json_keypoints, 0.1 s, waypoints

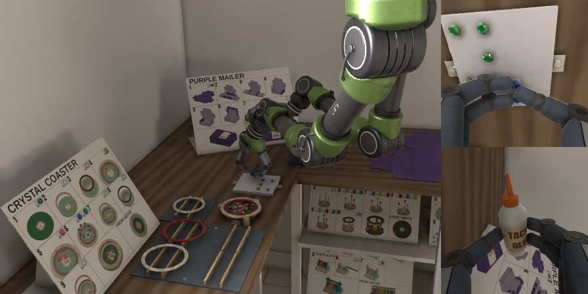R 579 -382 932, 90 38 -21, 18 12 98, 26, tips 0 -22 145, 12 21 146, -12 22 146. L 516 -231 806, -4 1 -100, 100 -6 -4, 0, tips 0 9 129, 12 -11 131, -12 -7 130. Base. Camera -30 1235 1546, 38 -84 -38, -92 -39 -5
{"right": {"points": [470.5, -427.1, 957.2, 574.7, -384.8, 909.4, 582.8, -379.0, 954.4], "thumb": [0.0, -21.7, 145.4], "index": [11.5, 21.5, 146.3], "middle": [-11.5, 21.6, 146.4]}, "left": {"points": [520.1, -232.2, 926.0, 525.8, -232.1, 805.7, 505.5, -230.9, 806.5], "thumb": [0.0, 8.8, 129.3], "index": [11.5, -10.5, 131.4], "middle": [-11.5, -6.7, 130.2]}, "base": [0.0, 0.0, 0.000]}

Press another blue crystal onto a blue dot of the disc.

{"right": {"points": [470.3, -426.5, 958.0, 575.8, -383.3, 917.3, 581.3, -379.4, 948.1], "thumb": [0.0, -13.9, 143.2], "index": [11.5, 16.3, 145.3], "middle": [-11.5, 13.7, 144.4]}, "left": {"points": [516.4, -202.6, 946.0, 521.9, -202.5, 825.7, 502.0, -201.2, 826.5], "thumb": [0.0, 6.8, 128.2], "index": [11.5, -6.9, 129.7], "middle": [-11.5, -7.2, 129.9]}, "base": [-0.9, -0.3, 0.000]}
